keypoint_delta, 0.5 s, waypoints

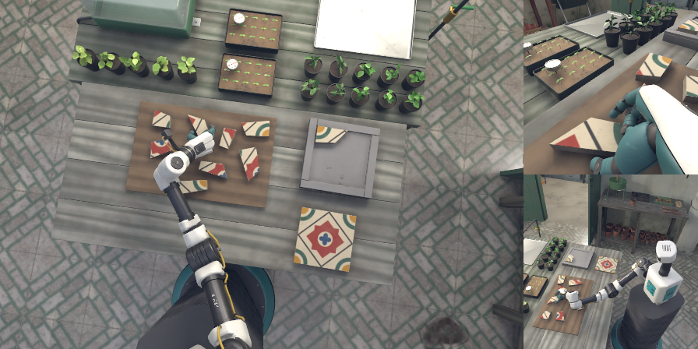R -220 1195 289, -16 80 58, 96 -2 28, 40, tips 15 9 125, 15 84 125, 6 44 74, -10 40 66, -21 39 60. Base. Camera 2042, 0 99 10, 100 0 0

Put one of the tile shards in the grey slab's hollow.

R500500500512500504488500497t500508500i500490500m500500500r500500499l500500499 B500500500
